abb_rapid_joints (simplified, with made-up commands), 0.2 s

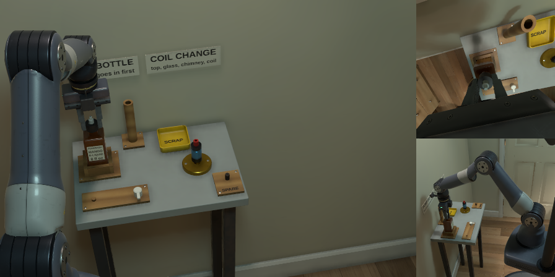R joints -4 49 68 0 63 165, 599 37 157, 0 0 -100, 32 -95 0, 30. Torso joints 543. Base. Camera -640 -400 1245, 74 8 -67, 9 -100 -2
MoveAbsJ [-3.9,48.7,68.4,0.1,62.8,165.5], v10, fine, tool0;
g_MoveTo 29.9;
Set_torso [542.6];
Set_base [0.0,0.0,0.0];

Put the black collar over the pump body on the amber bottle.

MoveAbsJ [-3.9,48.6,68.4,0.0,62.8,165.5], v10, fine, tool0;
g_MoveTo 44.9;
Set_base [0.0,-0.1,0.0];
